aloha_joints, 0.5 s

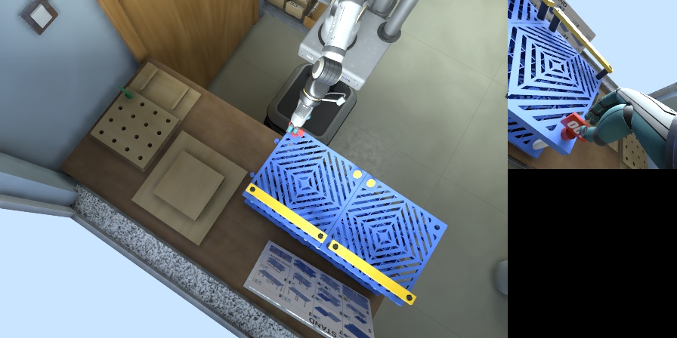R joints 3 6 17 109 -25 33 37, 511 88 285, 0 0 -100, 100 -9 0, 11, tips 13 28 104, 18 52 105, 4 52 105. Torso joints 572. Base. Camera 883 180 1264, -18 -13 -98, -57 83 -1
[0.046, 0.099, 0.302, 1.900, -0.439, 0.574, 0.638, 0.14, 0.013, 0.028, 0.104, 0.018, 0.052, 0.105, 0.004, 0.052, 0.105, 0.572, 0.000, 0.000, 0.000]

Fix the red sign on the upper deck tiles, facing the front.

[0.056, 0.116, 0.300, 1.933, -0.427, 0.509, 0.589, 0.15, 0.012, 0.026, 0.104, 0.018, 0.053, 0.105, 0.004, 0.052, 0.105, 0.572, 0.000, 0.000, 0.000]
